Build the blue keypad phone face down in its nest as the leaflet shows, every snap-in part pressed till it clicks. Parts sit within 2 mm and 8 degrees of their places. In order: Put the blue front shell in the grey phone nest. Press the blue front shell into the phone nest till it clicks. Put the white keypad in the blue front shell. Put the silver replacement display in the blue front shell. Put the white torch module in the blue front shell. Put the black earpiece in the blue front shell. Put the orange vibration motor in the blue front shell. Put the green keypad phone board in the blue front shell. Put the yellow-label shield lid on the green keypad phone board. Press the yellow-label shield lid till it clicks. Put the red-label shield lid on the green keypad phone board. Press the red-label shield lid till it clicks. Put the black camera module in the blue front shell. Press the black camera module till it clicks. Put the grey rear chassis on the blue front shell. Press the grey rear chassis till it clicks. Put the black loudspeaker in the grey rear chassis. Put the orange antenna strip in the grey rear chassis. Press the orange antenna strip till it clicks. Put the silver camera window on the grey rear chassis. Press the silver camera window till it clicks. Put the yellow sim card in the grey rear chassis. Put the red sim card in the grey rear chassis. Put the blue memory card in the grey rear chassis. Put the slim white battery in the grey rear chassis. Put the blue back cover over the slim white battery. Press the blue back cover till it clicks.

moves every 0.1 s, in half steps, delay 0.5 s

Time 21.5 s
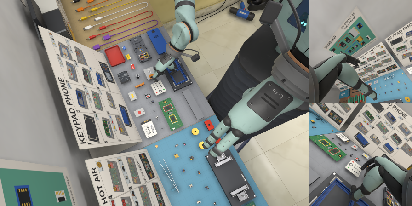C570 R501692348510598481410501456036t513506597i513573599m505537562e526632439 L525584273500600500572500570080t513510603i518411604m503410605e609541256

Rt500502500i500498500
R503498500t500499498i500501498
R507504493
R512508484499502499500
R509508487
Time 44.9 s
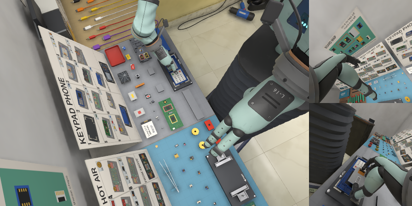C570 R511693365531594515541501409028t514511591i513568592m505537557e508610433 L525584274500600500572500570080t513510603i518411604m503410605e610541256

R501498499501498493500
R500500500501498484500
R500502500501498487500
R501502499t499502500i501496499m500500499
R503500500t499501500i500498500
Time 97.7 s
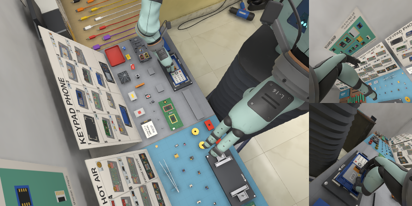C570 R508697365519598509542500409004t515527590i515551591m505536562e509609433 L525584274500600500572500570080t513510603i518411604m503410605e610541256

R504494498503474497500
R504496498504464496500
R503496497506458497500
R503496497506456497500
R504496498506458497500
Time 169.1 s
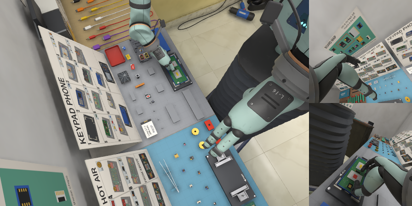C570 R510694365537592514542497409018t514518590i514561592m505536562e494590408 L525584273500600500572500570080t513510603i518411604m503410605e610541256

R510500504487502532500t500502500
R509498502490500526500t500503500
R504498501494500519500t500503500
R503500500t500499499i500498499
R503504500t500502499i500496498m500500499
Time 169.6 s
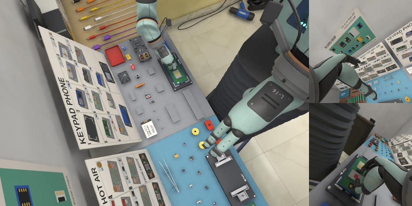C570 R511694365520598508542498409009t515523591i515554592m505536562e496588414 L525584273500600500572500570080t513510603i518411604m503410605e610541256

R503506500t500501500i500499500m500500501
R503508500t500503499i500497499m500500499
R503508500t501506498i501495498m500500498
R501512501t501508497i501493497m500500497
R502514504t501507498m500500497
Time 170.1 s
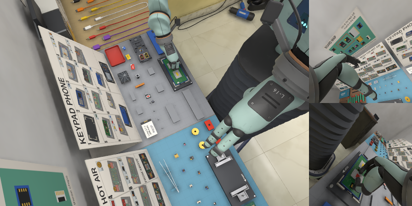C570 R511695366500600500541500409005t515526590i515551592m505536562e499588422 L525584274500600500572500570080t513510603i518411604m503410605e610541256

R501514501i500498500m500500497
R500514503t500500502i499502503
R500516503t500498503i499504504m500500497
Rt500497503
R499516504t500496503i499505504m500501498
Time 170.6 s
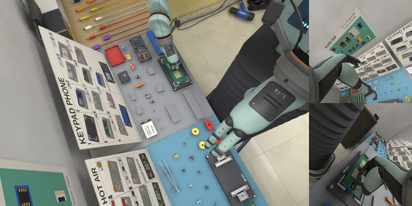C570 R511697366500600500541500409000t515531588i516546588m505536560e499590422 L525584273500600500572500570080t513510603i518411604m503410605e609541256

Rm500501500
R499516501t500495504i499506505m500500502
Rm500500503
R501516501m500500503
Rm500500503
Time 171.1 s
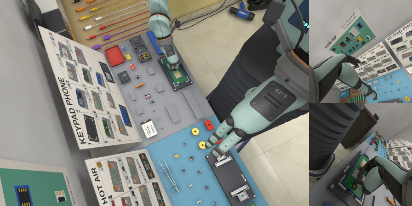C570 R511697365500600500541500409000t515533586i517544587m505536555e499591422 L526584273500600500572500570080t513510603i518411604m503410605e609541256

R503516503
hold
R503516506m500500501
Rm500500501
R500516506
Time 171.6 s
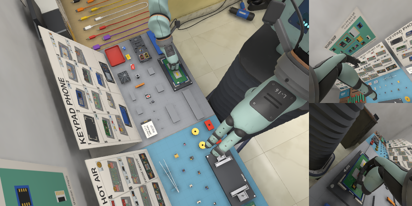C570 R511697365500600499541499409000t515533586i517544586m505537558e499591422 L525584274500600500572500570080t513510603i518411604m503410605e609541256

R502516504m500500501
R500514503t499494504i498506505
R500506503
R501498501
R501492501i499507505
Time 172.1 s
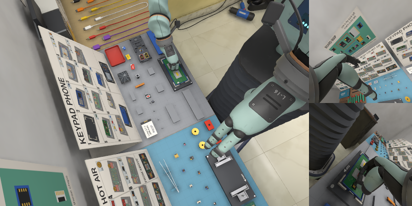C570 R511697365500600499541499409000t515533586i517544586m505537560e499591422 L525584273500600500572500570080t513510603i518411604m503410605e609541256

R500484500t500495503i499507504m500500501
R497478497t500495502i499507502m500500502
R493474493t500496501
R496482496
hold
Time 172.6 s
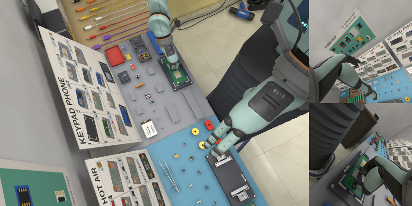C570 R511697366500600500541500409000t515530588i516546589m505537561e499590422 L525584274500600500572500570080t513510603i518411604m503410605e609541256

hold
hold
hold
R492498479501496496500t500503500i500498500
R482500457504492493500t500503499i500498499m500500499
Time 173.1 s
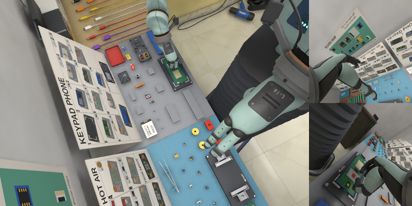C570 R510693365500600500541500409008t514524591i515554592m505537563e499586421 L525584273500600500572500570080t513510603i518411604m503410605e610541256

R470504432508486488500t500502500i500498500m499500500
R459506414509482484500t500501499i500498499m500500499
R454506404510480483500t501504498i501495498m500500498
R454506402512480484500t500499500i500499500m500500501
R456506406512482484500t500502499i500497499m500500499
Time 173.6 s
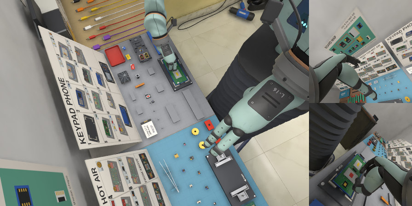C570 R508693362502600501543500410007t514525591i515553592m505537563e498586419 L525584274500600500572500570080t513510603i518411604m503410605e610541256

R459504411511482485500t500499501i500502501m500500501
R471502431509486490500
R482500454507492495500
R490500478
R500498494500500500500
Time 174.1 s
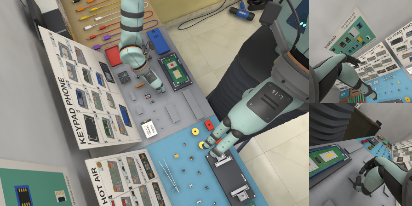C570 R496695338517598512558500419003t515528589i515550591m505536562e491592390 L525584273500600500572500570080t513510603i518411604m503410605e610541256

hold
hold
R510504507
R517510510
R513508506
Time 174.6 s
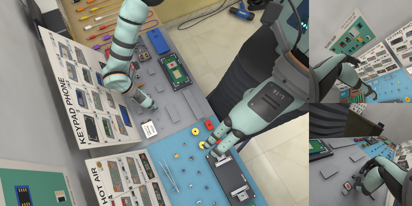C570 R489696325524595520565500424004t515528590i515552591m505536562e493602369 L525584273500600500572500570080t513510603i518411604m503410605e610541256

R506506503
R504504501
R503500500
R503498500
hold
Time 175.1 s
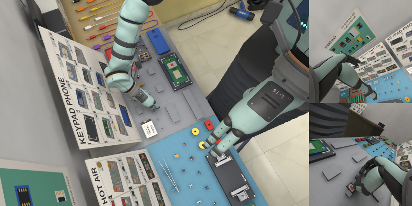C570 R491698326524595520565500424004t515528590i515552591m505536562e493602370 L525584273500600500572500570080t513510603i518411604m503410605e610541256

Rt500503500i500498500
Rt500505500i500496500
Ri500496500
Rt500503500i500495500
Rt500498500i500499500
Rt500500499i500498499m500500499
